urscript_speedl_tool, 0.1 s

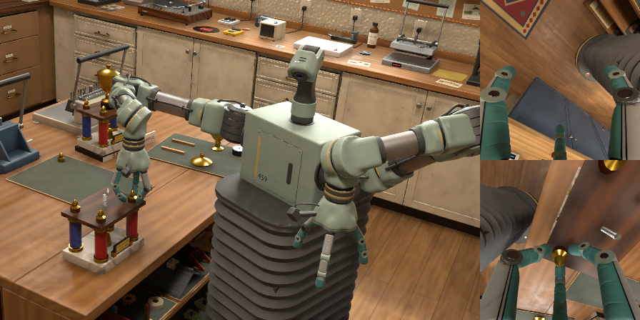R -226 849 1567, 0 100 0, -83 0 55, 32, tips 0 -24 146, 21 12 146, -21 12 146. L 249 717 1109, 0 100 0, -69 0 73, 142, tips 0 82 147, 71 -41 147, -71 -41 147. Base. Camera 1019, 4 41 91, 100 -9 0

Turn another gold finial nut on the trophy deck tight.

speedl(in_tool([0.002, -0.002, 0.012, -0.01, 0.00, -2.23]), a=5) # right
rq_move(197) # right
set_thumb([0.000, 0.000, 0.000]) # right
set_index([0.000, 0.000, 0.000]) # right
set_middle([0.000, 0.000, 0.000]) # right
speedl(in_tool([0.000, 0.000, 0.000, 0.00, 0.00, 0.00]), a=5) # left
rq_move(0) # left
set_thumb([0.000, 0.000, 0.000]) # left
set_index([0.000, 0.000, 0.000]) # left
set_middle([0.000, 0.000, 0.000]) # left
set_base([0.000, 0.000, 0.00])
